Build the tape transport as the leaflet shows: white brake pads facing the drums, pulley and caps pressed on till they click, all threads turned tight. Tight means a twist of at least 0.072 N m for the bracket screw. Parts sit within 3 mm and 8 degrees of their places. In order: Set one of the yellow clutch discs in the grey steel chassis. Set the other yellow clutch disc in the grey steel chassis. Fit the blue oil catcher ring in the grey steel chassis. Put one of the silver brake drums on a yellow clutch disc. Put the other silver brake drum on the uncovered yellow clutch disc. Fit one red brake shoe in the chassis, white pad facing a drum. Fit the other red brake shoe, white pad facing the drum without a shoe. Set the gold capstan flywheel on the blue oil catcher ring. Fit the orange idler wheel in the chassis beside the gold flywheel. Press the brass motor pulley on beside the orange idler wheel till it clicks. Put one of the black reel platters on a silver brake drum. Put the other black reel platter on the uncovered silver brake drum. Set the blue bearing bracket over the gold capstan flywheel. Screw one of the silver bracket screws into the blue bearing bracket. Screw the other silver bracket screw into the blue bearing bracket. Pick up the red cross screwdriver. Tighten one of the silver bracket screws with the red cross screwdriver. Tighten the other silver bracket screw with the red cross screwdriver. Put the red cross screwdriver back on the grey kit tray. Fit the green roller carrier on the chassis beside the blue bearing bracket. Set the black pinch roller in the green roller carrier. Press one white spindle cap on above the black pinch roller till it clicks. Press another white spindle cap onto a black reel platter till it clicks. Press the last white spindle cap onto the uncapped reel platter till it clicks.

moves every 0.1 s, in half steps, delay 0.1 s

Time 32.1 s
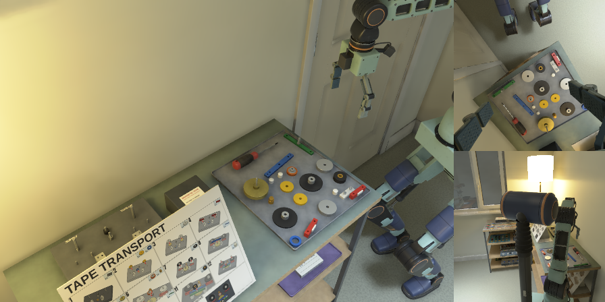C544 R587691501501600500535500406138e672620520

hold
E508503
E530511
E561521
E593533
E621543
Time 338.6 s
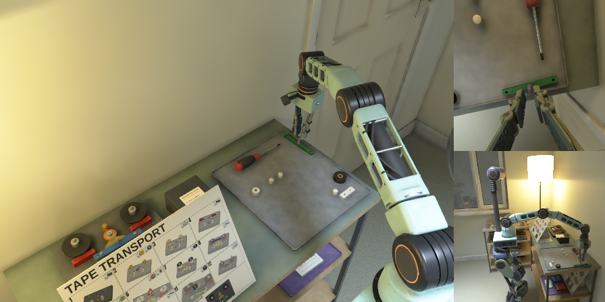C544 R562748529500600500433500575018e575651446

R497534501
R500528500
R500516500
hold
hold
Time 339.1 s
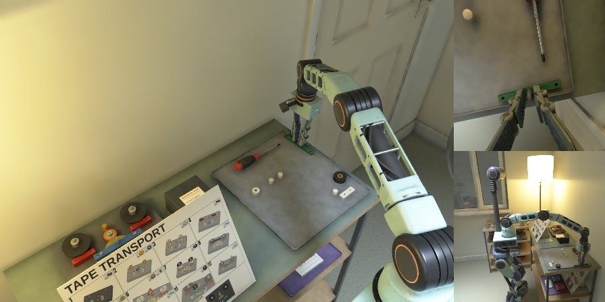C544 R562753529500600500433500575018e575655446

R500500500500500500482
hold
hold
hold
hold
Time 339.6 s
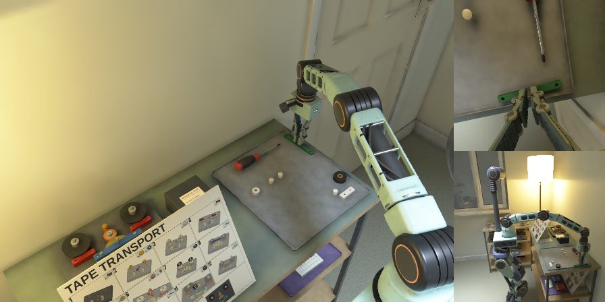C544 R562754529500600500433500575007e575655446

hold
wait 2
R500486500
R496472498500498500500
R476460480500492500500
R452458460500486500500
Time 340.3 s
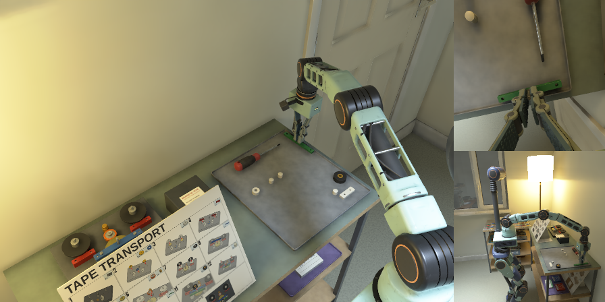C544 R562750528500600500432500574007e574650445

R433462445500480500500
R424470436500476500500
R421476433498474499500
R419476432498474499500
R421478433498476499500
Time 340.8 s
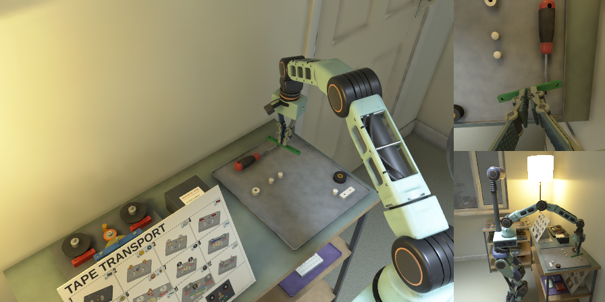C544 R542741512500600501418500558007e564632434

R421478433498474499500
R419478432499474502500
R421478433499476502500
R421476433500474500500
R418476434498474499500
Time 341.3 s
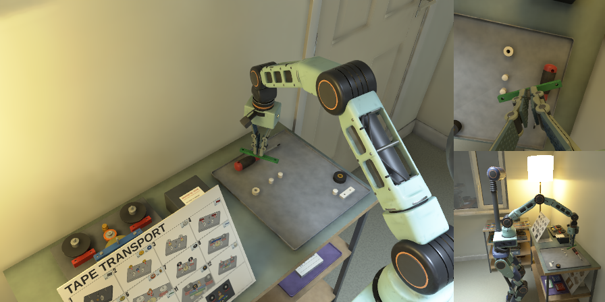C544 R521735493500600501407499537007e556623423

R418480434498474499500
R418482434500474500500e478486472
R419484432500476500500
R421484433499476502500
R419490432497474501500
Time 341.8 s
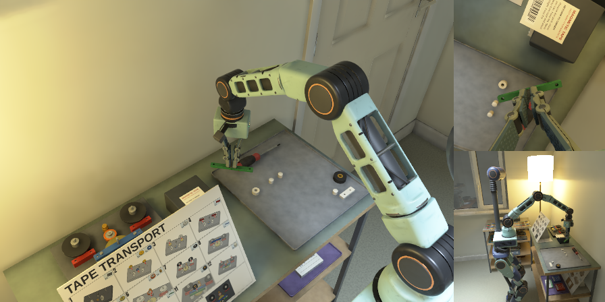C544 R498729474500600501401500513007e549619414

R419492432498474499500
R417494431500474500500
R420494430499476502500
R421494428499476502500
R422494429500474500500
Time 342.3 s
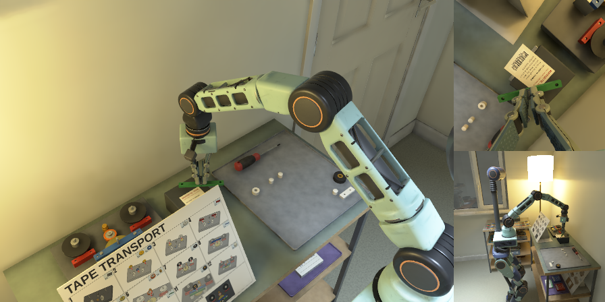C544 R476727455500600500401500489007e539621406

R421494427500474500500
R425494424500476500500
R425494424501474503500
R428494423499474502500
R428494423500474500500
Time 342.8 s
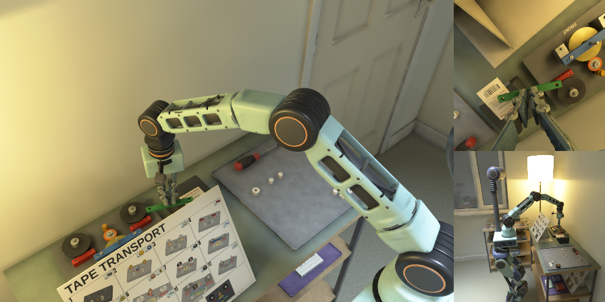C544 R456726434500600500407500464007e529626398

R428496423500476500500
R427498420499474502500
R428500423499474502500
R438510434500478500500
R451522449502482501500
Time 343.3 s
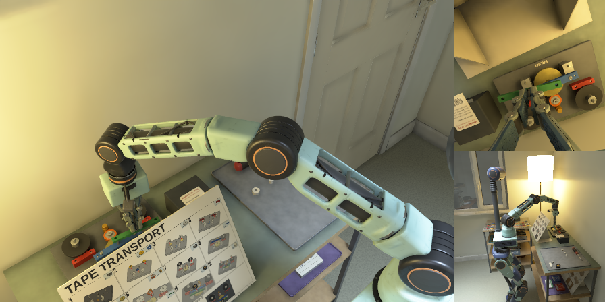C544 R436725413500600500418500443007e518638389

R473530472501488503500
R492528490499494502500
R500518500
hold
R500500500
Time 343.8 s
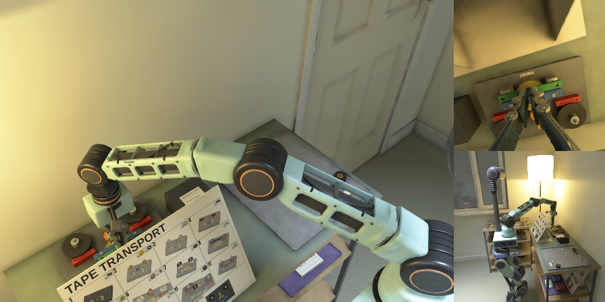C544 R431732407500600500423500437007e515643388

hold
hold
R502506501
R501512503501502498500
R501514503
R500512500
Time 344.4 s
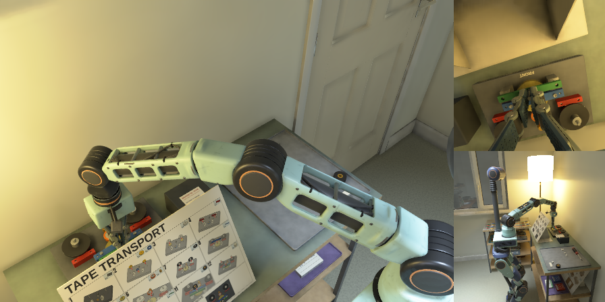C544 R431734408500600500422500437007e515645388

hold
hold
hold
R500504500
R500508500
R500510500
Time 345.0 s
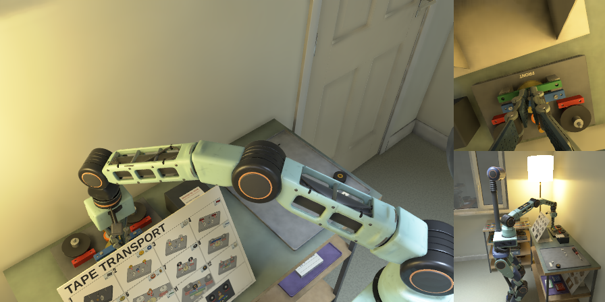C544 R432735407500600500422500437007e515645388

R500508500500500500510
hold
R500502500
hold
hold
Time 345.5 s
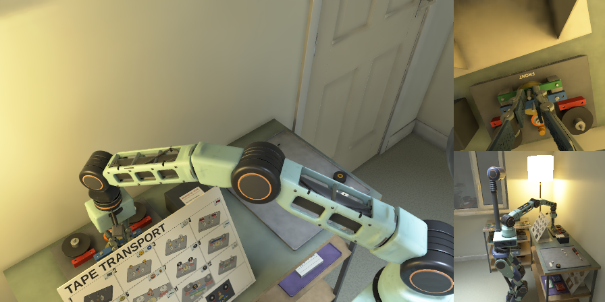C544 R432737407500600500422500437017e514646388

hold
R500482500
R505462504500500500535
R523456526499506502500
R547464550500512500500
R563480569500516500500
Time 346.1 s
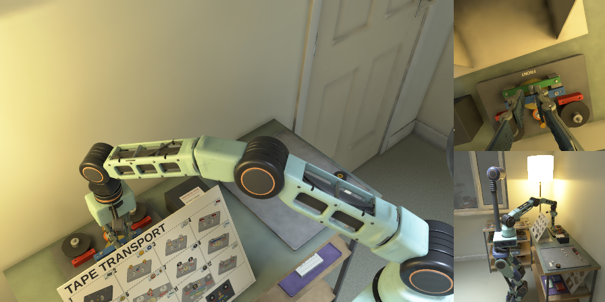C544 R435729411500600500420500440032e519637390

R571496576500520500500
R573506580498520499500
R573506580498520499500
R572506577500520500500e540474538
R574506578501520498500e541478536
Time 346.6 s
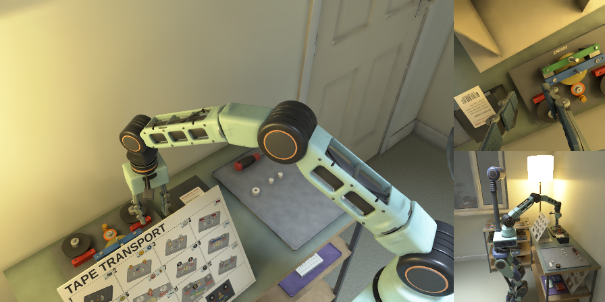C544 R454729432500600500410499456052e530626400

R575506576501518498500
R577508573501518498500
R581506568500520500500
R586508562500520500500
R594506550500520500500
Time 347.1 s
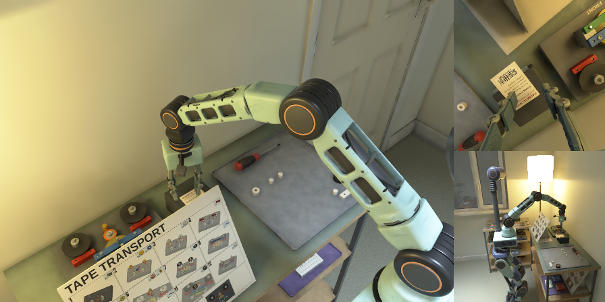C544 R475731452500600500404500473052e541621408

R599506539501520498500
R600506532501518498500
R601510529500518500500
R603512530500520500500
R604512528499520497500
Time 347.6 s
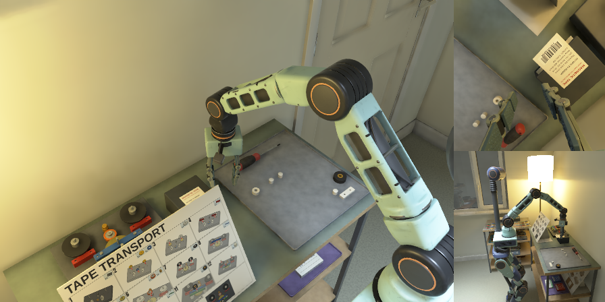C544 R503733463499600500400499491052e554612410

R602514527499520497500
R601516529500520500500
R604516528500520500500
R602516527500518500500
R602516527501518498500
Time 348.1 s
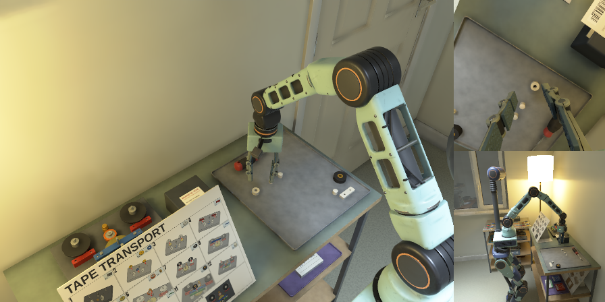C544 R530737471499600500401499510052e565609414

R602516527499520497500
R600516526498520499500
R601518529500520500500
R604518528501520498500
R602516527500518500500
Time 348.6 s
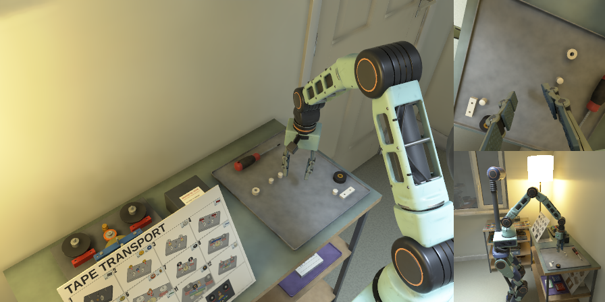C544 R559742479500600500404500528052e576609419

R602516527500518500500
R601518529501520498500e546514523
R592518525501518498500
R579518521500514500500
R557516515500510500500
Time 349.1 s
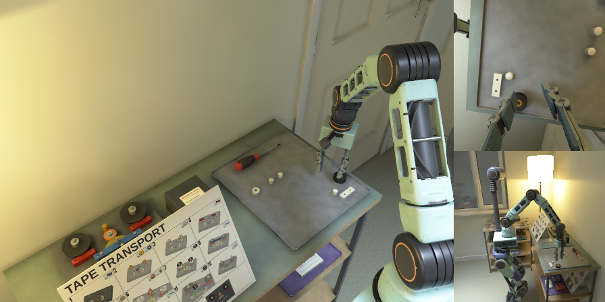C544 R585746486500600500410500545052e588613426

R533516509
R515508507
hold
hold
hold
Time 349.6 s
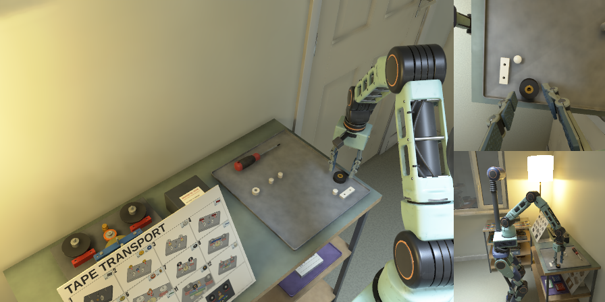C544 R591749488500600500412500547052e590615428

hold
R499516497
R499530497
R498530499
R499522502
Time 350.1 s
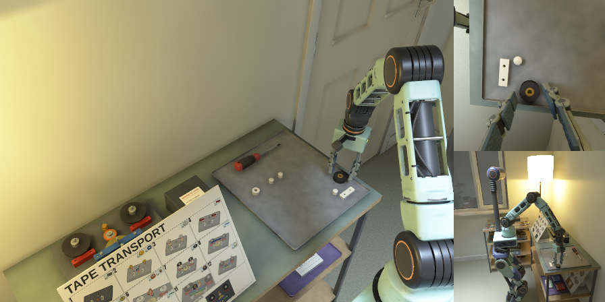C544 R591753488500600500412500547052e590618430

R500512500
R500504500
hold
R500500500500502500484
R500500500
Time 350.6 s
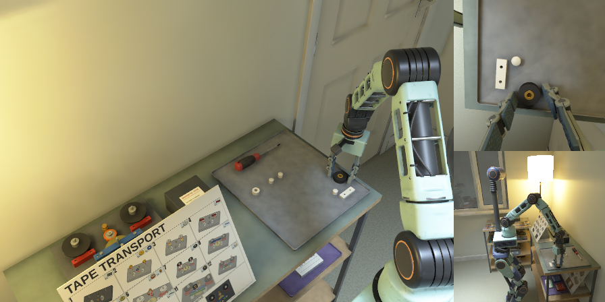C544 R591755488500600500412500547051e589619431

hold
hold
hold
R500500500500498500494
hold
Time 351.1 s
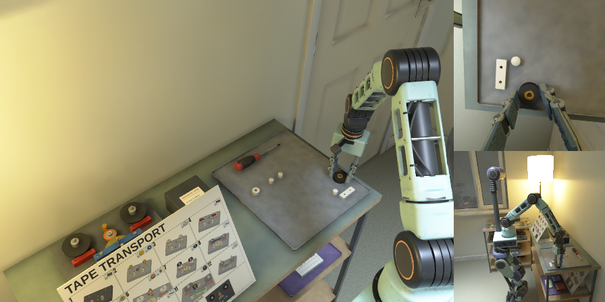C544 R591755488500600500412500548041e590619431

hold
R500486500
R495472497
R468464492
R438462482500496500500
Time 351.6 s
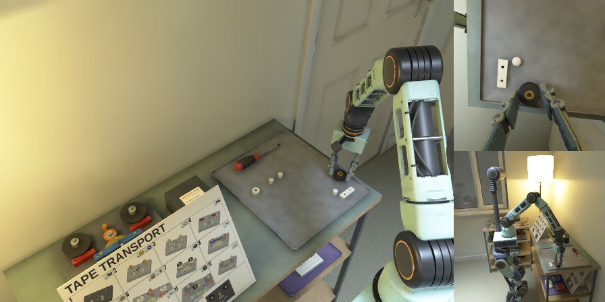C544 R589751487499600500412500547041e588615428

R413466478501494498500
R402474473500494500500
R398478473500494500500
R398480473500494500500
R396480472499494502500
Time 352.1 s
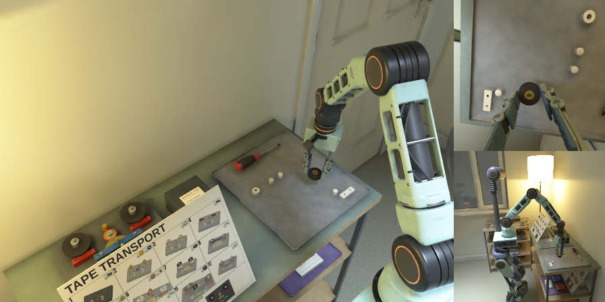C544 R563743480501600501409500542041e575610419

R398480473499492502500
R398478473499492502500
R396480472500494500500
R398480473500494500500
R398480473499494502500
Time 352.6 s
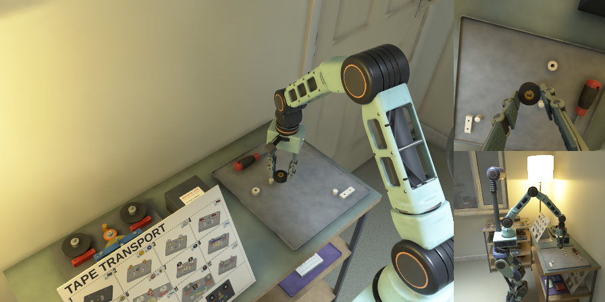C544 R535738472500600500407500536041e563609413

R398480473499494502500
R399482471500492500500
R399482471500492500500
R398482473499494502500
R398484473499494502500
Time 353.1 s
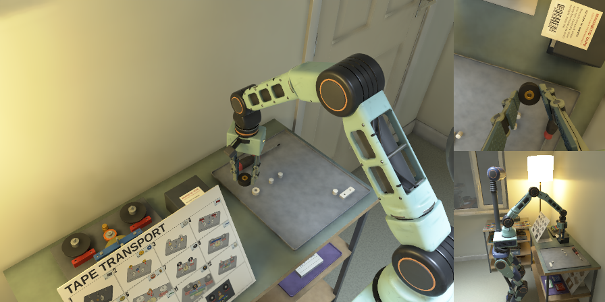C544 R507732464500600500405500530041e552612408

R398486473500494500500
R397490470500494500500
R398492469501494503500
R402492459501492503500
R406492450500492500500
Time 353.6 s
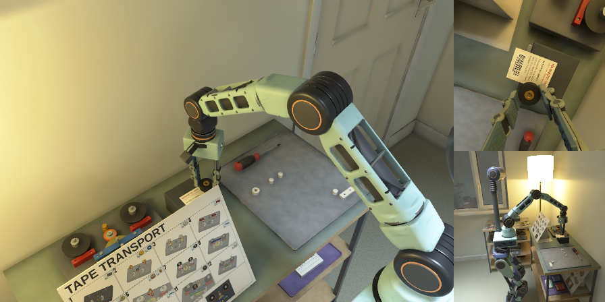C544 R479729455500600500403500524041e539620404

R411494439500494500500
R419494432501494503500
R424492426501492503500
R426492422499494502500
R428494423500494500500
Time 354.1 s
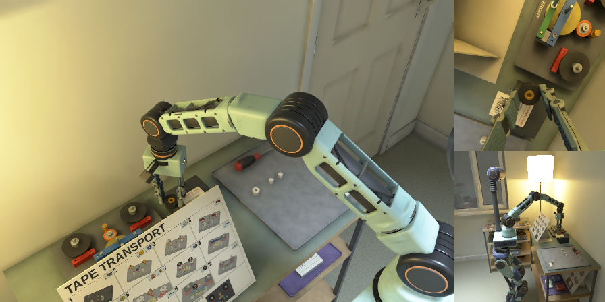C544 R457728435500600500402500518041e528626395

R428492423500494500500
R428492423499494502500
R428494423499492502500
R435498431
R442502438500496500500
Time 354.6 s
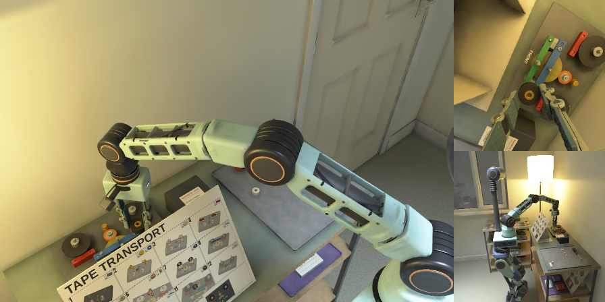C544 R438726414500600500401500512041e518636386

R458506457499496502500
R473510472
R490506489
R497502497
hold
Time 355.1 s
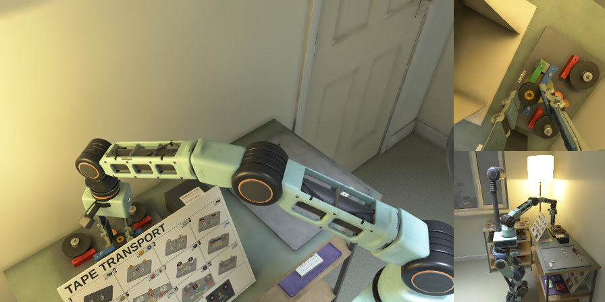C544 R431727407500600500401500510041e515641383

hold
R502506501
R500512500
R500514500
R500512500
hold
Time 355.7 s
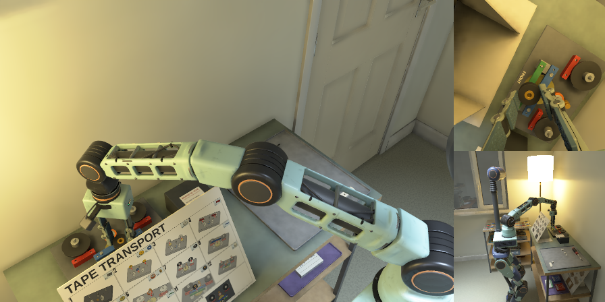C544 R432730407500600500401500510041e514642383

hold
hold
hold
R500512500
R500524500
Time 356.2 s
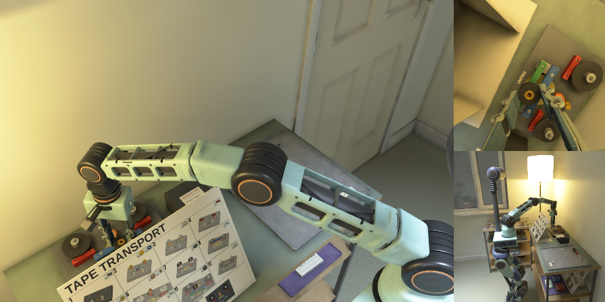C544 R432731408500600500401500510040e514643383

R500528500
R500522500501500498510
R500512500
R500504500500500500500
hold
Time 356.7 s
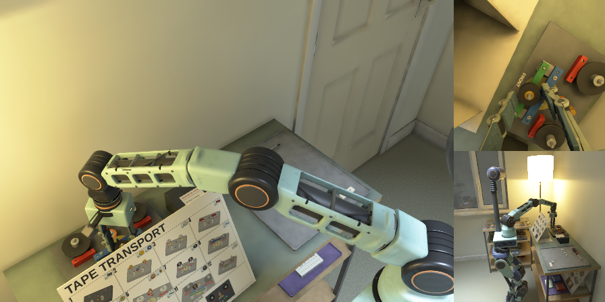C544 R432736407500600500401500510051e513645383

hold
hold
R500480500
R503462503500500500475
R525458527
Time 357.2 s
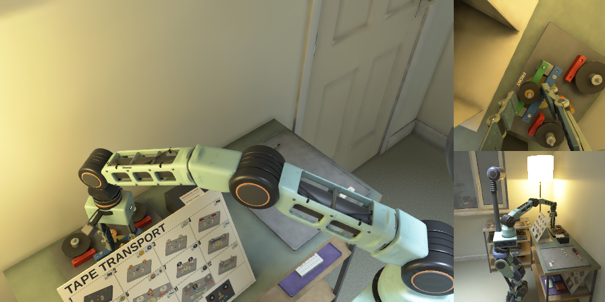C544 R432732408500600500401500510049e514643383

R550468554
R568482573e543442540
R572498577
R572506579
R573506580
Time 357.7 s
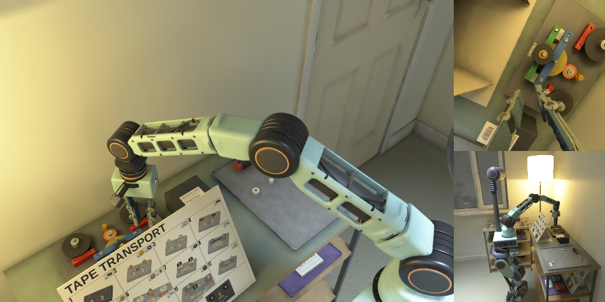C544 R449728426500600500401500510026e525629393

R575506581
R577508577
R579508573
R581506572
R586506568
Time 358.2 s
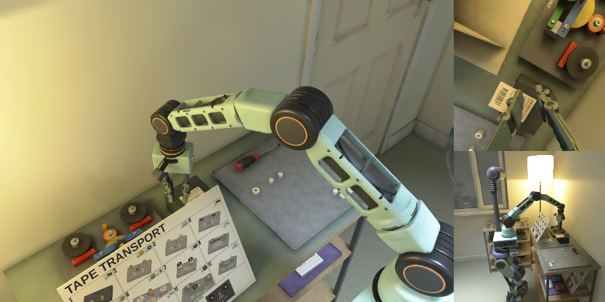C544 R470730448500600500401500510026e535622403

R590508563
R592508558
R593510556
R595512552
R595516552
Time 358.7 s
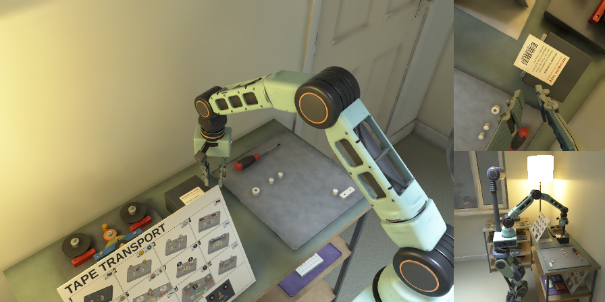C544 R495733464500600500401500510026e547617410

R595520552
R593524551
R593526551
R594528550
R592530549
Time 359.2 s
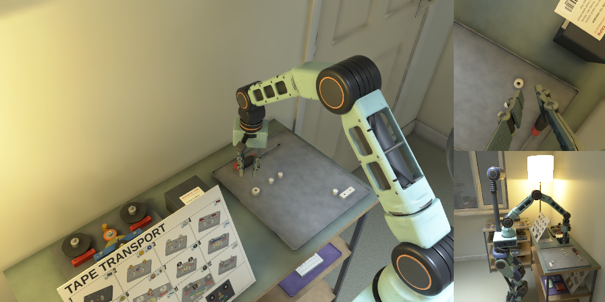C544 R521739478500600500401500510026e558617418

R589532550
R581532544501500498500
R570528539
R549524527
R532518517
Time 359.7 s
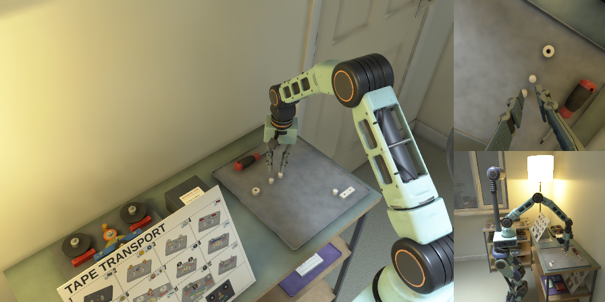C544 R541748490500600500401500510026e566621427

R514510508
hold
hold
hold
hold
R501508498
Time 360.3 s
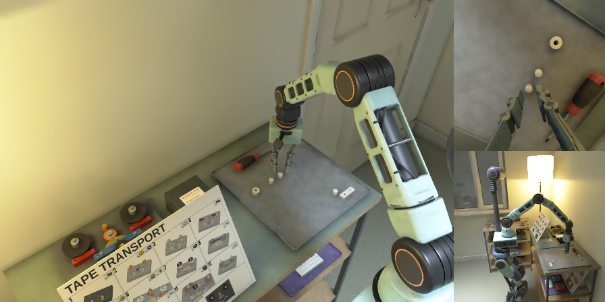C544 R543749491500600500401500510026e567622428

R501518498
R500526500
R501528503
R500522500
R500514500
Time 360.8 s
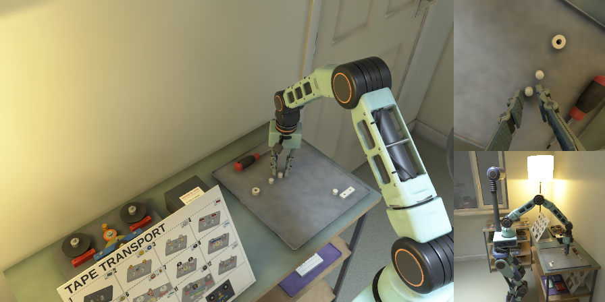C544 R543754491500600500401500510026e566625430

hold
hold
R500500500500500500483
hold
hold
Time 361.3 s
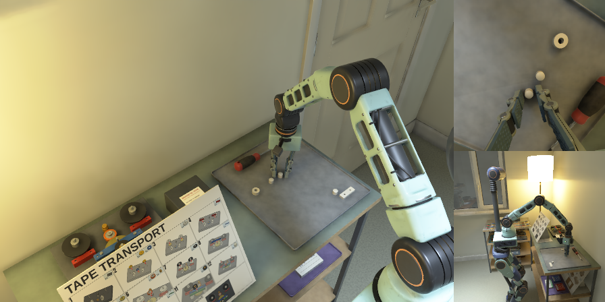C544 R543756491500600500401500510019e566626430

hold
hold
hold
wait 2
R501486498
R495470496
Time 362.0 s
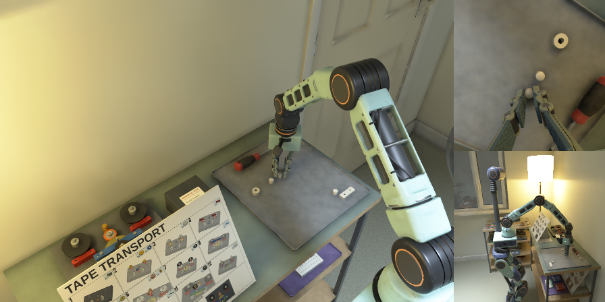C544 R543755491500600500401500510015e566625430

R472458485
R445456471e487472472
R423458458
R412462453
R406464450
